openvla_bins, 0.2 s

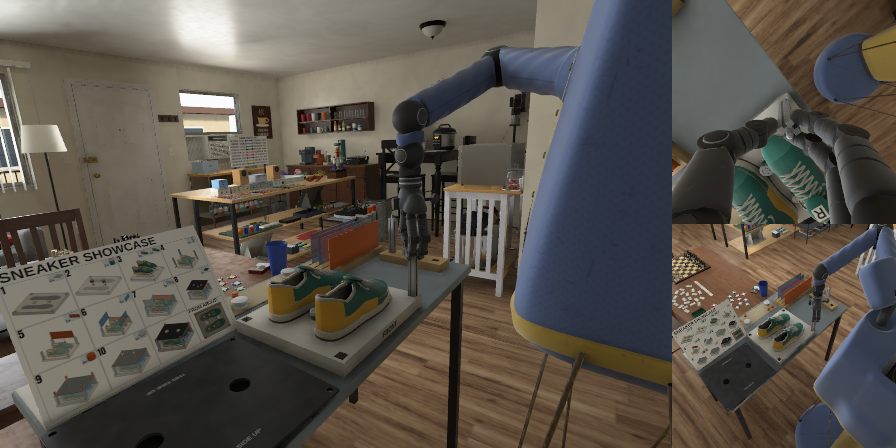R 211 75 1008, 6 98 20, 19 18 -97, 14, tips 0 -19 176, 15 19 178, -15 16 178. Base. Camera 476, -4 -97 -23

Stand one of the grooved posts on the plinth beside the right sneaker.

128 128 128 128 128 128 26 128 117 132 128 136 130 128 137 131 128 128 128
